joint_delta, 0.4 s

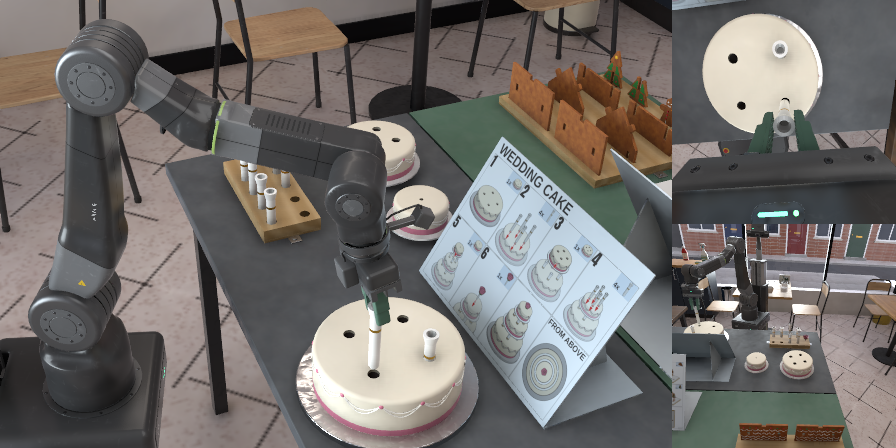R joints 11 21 80 5 70 -30, 526 -135 999, 16 5 -99, 31 -95 0, 24. Torso joints 343. Base. Camera 387 -1152 1913, 6 80 -60, 100 -7 0

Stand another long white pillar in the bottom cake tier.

R502504510501486497494
